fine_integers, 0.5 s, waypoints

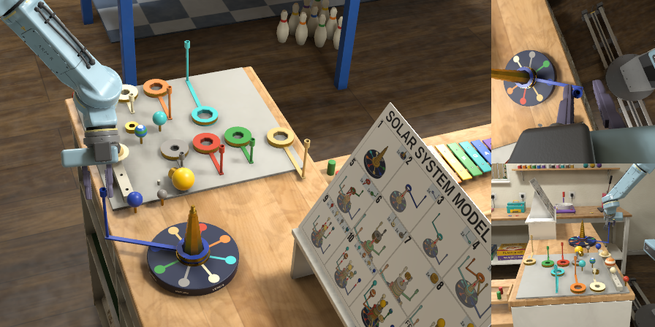R 434 -73 154, -12 -63 -76, -98 18 0, 28. Base. Camera 239 -1226 1236, 29 70 -66, 94 -35 4
43408,-7274,15398,16234,-19533,5954,2767,0,0,0

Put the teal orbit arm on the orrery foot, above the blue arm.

44813,-5712,18810,17133,-18960,6358,2767,-1,2,0
